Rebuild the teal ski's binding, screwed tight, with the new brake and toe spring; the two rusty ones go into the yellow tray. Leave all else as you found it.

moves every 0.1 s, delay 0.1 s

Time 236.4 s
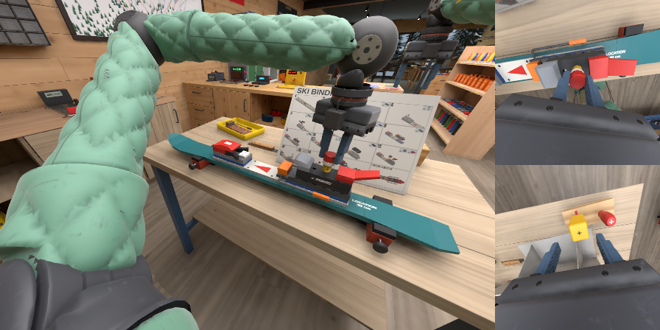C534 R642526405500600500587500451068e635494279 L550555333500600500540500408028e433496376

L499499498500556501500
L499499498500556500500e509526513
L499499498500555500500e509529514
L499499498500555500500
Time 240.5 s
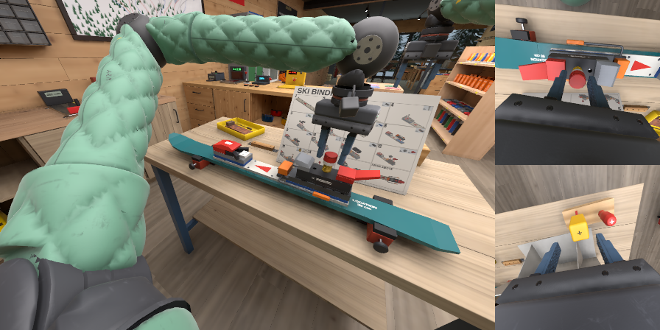C534 R642526405500600500587500451068e635494280 L550555333500600500412500548039e432491374

L500498499501445500500
L501498498500447500500e502483490
L501498498500449500500e503491495
L500499499500450500500
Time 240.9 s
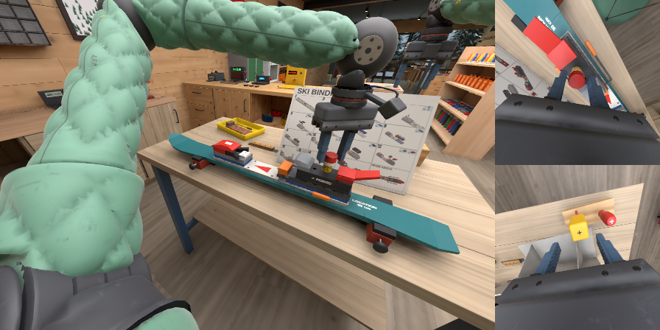C534 R642526405500600500587500451068e635495280 L551555333500600500404500471039e431483369

L500499499500449500500e503484488
L500498498500447500500
L500498498500445500500e505478483
L500498498500445500500
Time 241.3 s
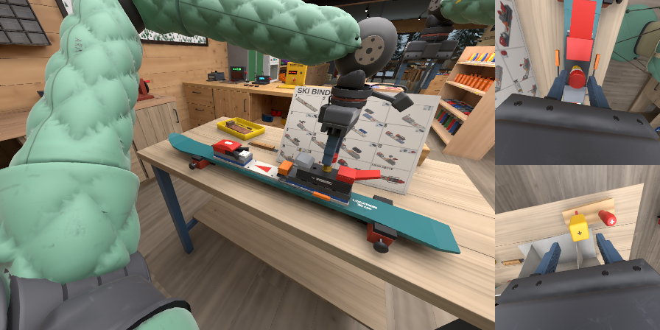C534 R642526405500600500587500451068e635494280 L550555333500600500453500412039e430473361

L501498499500444500500e507477481
L501498499500444501500e507485487
L500498499500444501500e507495497
L500499499500445500500e505502503
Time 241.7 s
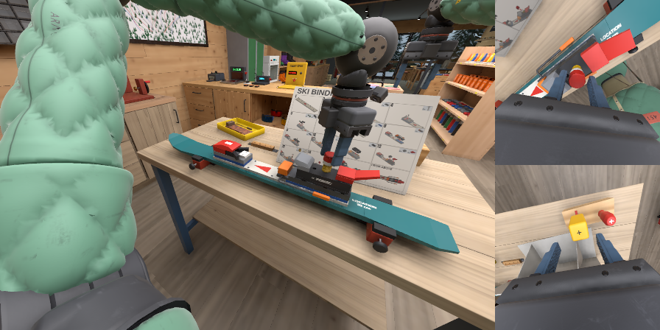C534 R642526405500600500587500451068e635495280 L550555333500600500534500406039e431465354

L500499499501446500500e505504505
L500499499501445500500e505504504
L500498498500445500500e505503504
L500498498500445500500e504504505
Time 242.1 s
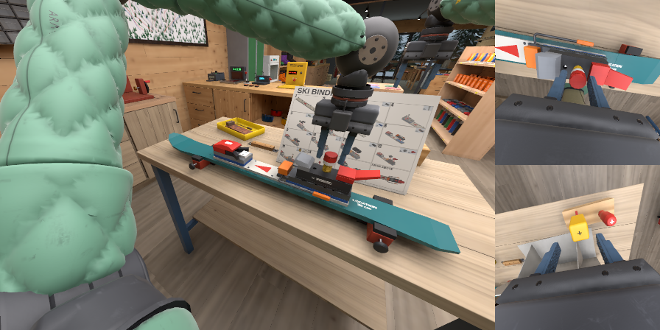C534 R642526405500600500587500451068e635495280 L551555333500600500591500459039e431465354

L500499498500444500500e505504505
L500499499500444500500e505504505
L500499499500444500500e505503505
L500499499500444500481e505504505
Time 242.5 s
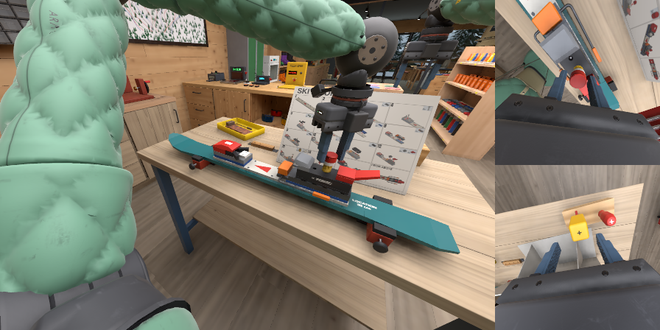C534 R642526405500600500587500451068e635495280 L550555333500600500591500541039e431465354

L500499498500446500500e505504504
L500498498500454500500e505504504
L500498499501474500500
hold
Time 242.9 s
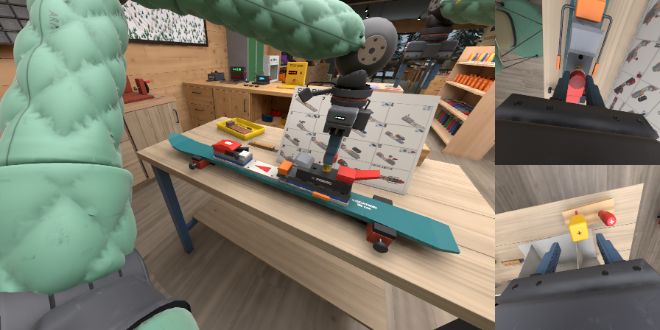C534 R642526405500600500587500451068e635495280 L550555333500600500550500586028e431464353

L500499498
hold
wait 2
L500499498500523500500e503519518
L500499498500546500500
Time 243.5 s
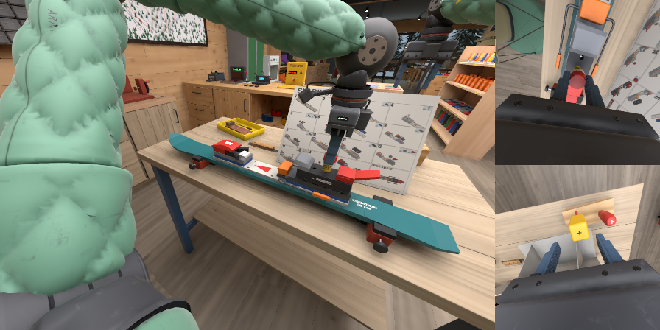C534 R642526405500600500587500451068e635495280 L551555333500600500552500585028e431466355

L500499498500557500500e503534531
L500499498500557500500
L500499498500556500500e505532526
L500499498499555500500
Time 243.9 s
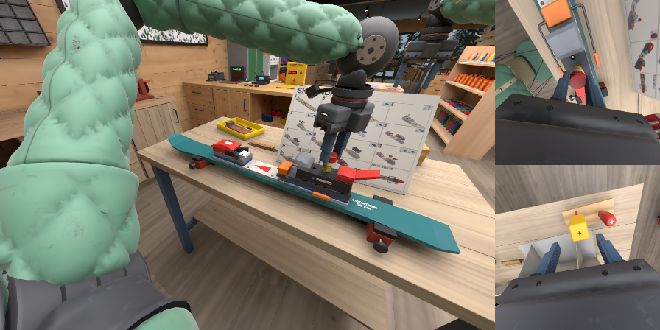C534 R642526405500600500587500451068e635494280 L550555333500600500598500521028e431478365

L500499498499555500500e506531523
L500499498500555500500e506531522
L499499498500557500500e507532521
L499499498500556500500
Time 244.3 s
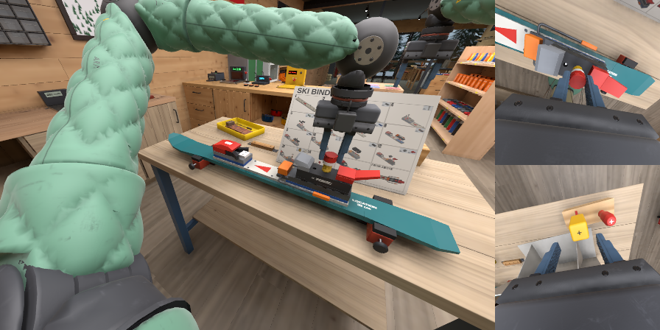C534 R642526405500600500587500451068e635494280 L550555333500600500582500443028e432489373

L499499498500557500500e506529518
L499499498500555500500e508530517
L499499498500556500500e508529516
L499499498500556500500e508527514
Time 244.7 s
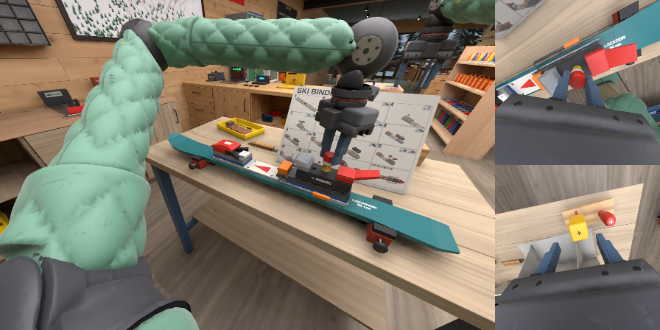C534 R642526405500600500587500451068e635494279 L550555333500600500514500401028e433499378

L499499498500556500500e508526513
L499499498500555501500e509525512
L499499498500552501500e506516508
L499499498500551500500e503507503
